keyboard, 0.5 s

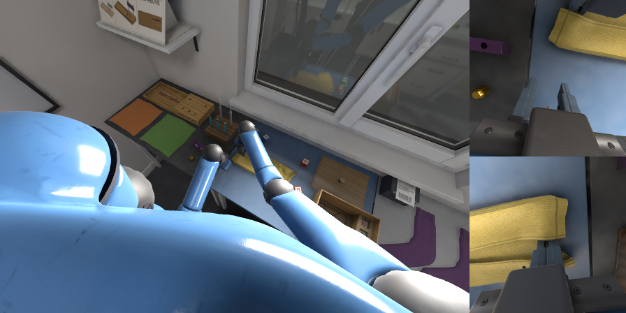R 47 779 448, -2 100 1, -83 -2 55, 5. L -53 741 344, 14 97 20, 84 -1 -55, 37. Base. Camera 804, 0 88 48, 100 0 0

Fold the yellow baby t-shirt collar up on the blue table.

R> d17 r31 s12 i4 j5
